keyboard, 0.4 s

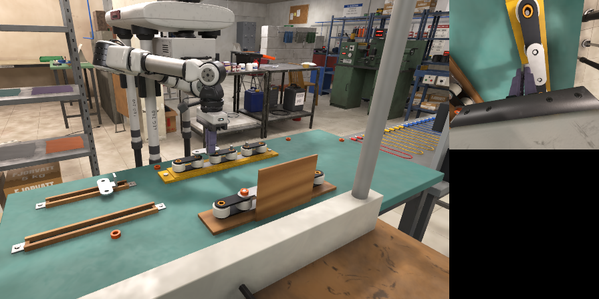R -38 317 778, -2 100 0, -51 -1 86, 5. Base. Camera 399, 1 38 92, 100 -2 0

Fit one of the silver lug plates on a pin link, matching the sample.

> f11 x5
